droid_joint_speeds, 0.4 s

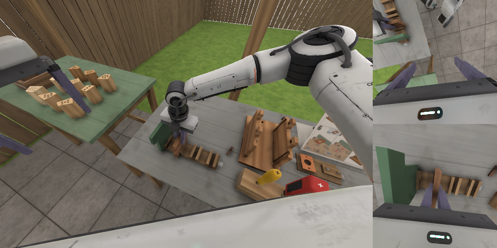R joints 97 13 -115 93 -84 66 110, 436 -29 77, 0 0 -100, -54 -84 0, 14. L joints 145 55 -125 116 -59 90 -77, 370 265 328, 0 0 -100, -78 62 0, 128. Torso joints 381. Base. Head -9 52. Camera 145 -11 564, 61 -9 -78, -15 -99 0

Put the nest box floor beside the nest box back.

[0.09, 0.03, 0.06, 0.05, 0.07, 0.08, -0.01, 1.00, 0.00, 0.00, 0.00, 0.00, 0.00, 0.00, 0.00, 0.00, 0.000, 0.000, 0.000, 0.000, 0.00, 0.00]
